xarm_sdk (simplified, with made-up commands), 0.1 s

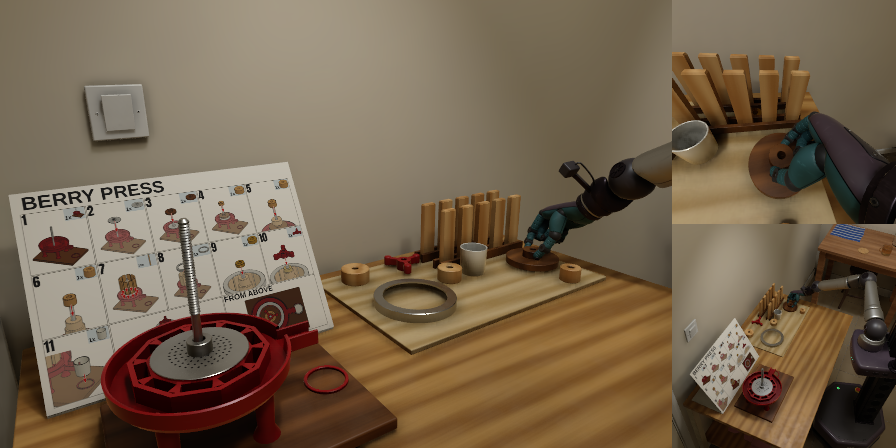R 516 -467 42, 35 36 -86, 71 -70 0, 20, tips 15 21 124, 15 68 125, 7 44 69, -10 40 61, -21 40 55. Base. Camera 187 526 402, 64 -71 -29, -75 -66 -3
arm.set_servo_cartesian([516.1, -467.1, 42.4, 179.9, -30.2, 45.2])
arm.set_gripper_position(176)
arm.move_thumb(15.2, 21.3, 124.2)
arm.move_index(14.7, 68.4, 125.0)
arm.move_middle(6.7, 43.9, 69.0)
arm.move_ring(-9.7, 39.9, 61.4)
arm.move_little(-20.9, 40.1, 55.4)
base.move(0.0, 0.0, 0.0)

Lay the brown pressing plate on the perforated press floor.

arm.set_servo_cartesian([518.4, -453.0, 76.3, 180.1, -30.2, 46.2])
arm.set_gripper_position(45)
arm.move_thumb(16.2, 38.9, 120.2)
arm.move_index(17.2, 51.6, 120.1)
arm.move_middle(6.6, 43.9, 67.1)
arm.move_ring(-9.8, 39.9, 59.7)
arm.move_little(-20.9, 40.0, 53.7)
base.move(-0.1, -0.1, 0.0)
